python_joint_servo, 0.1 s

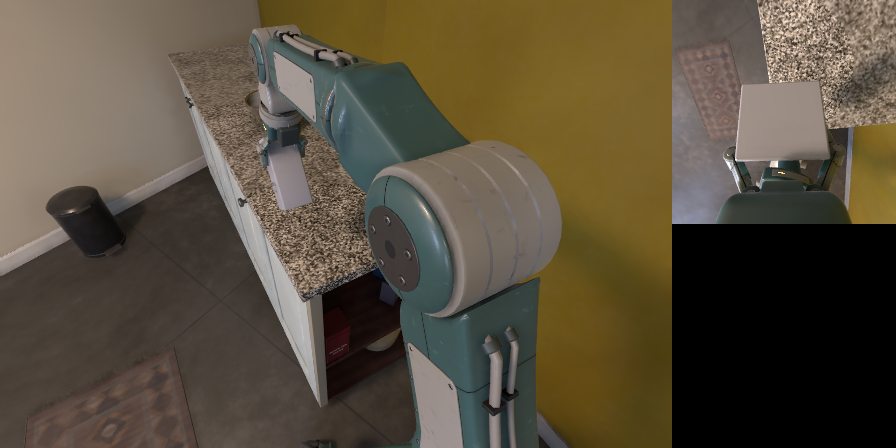R joints -21 20 75 0 70 0, 556 200 735, 25 10 -96, 34 -94 0, 59. Base. Camera 24 146 1067, 72 -6 -70, -9 -100 0
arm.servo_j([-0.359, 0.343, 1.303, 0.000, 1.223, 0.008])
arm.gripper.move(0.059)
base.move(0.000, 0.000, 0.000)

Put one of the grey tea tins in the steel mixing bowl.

arm.servo_j([-0.359, 0.343, 1.302, 0.000, 1.224, 0.008])
arm.gripper.move(0.050)
base.move(0.003, 0.031, -0.038)
